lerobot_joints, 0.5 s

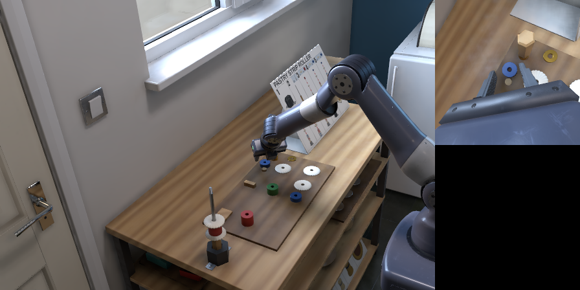R joints 8 55 74 -46 30 74, 673 -162 58, 41 -42 -81, -71 -70 0, 52. Torso joints 482. Base. Camera -26 1044 984, 51 -68 -53, -83 -55 -9
{"j1.pos": 7.6, "j2.pos": 54.7, "j3.pos": 73.7, "j4.pos": -46.0, "j5.pos": 29.7, "j6.pos": 74.0, "grip.pos": 47, "t1.pos": 482.3, "forward.pos": 0.0, "left.pos": 0.0, "turn_left.pos": 0.0}

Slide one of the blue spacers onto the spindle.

{"j1.pos": 8.5, "j2.pos": 58.8, "j3.pos": 71.8, "j4.pos": -48.8, "j5.pos": 27.7, "j6.pos": 76.5, "grip.pos": 47, "t1.pos": 482.4, "forward.pos": 0.0, "left.pos": 0.2, "turn_left.pos": 0.0}
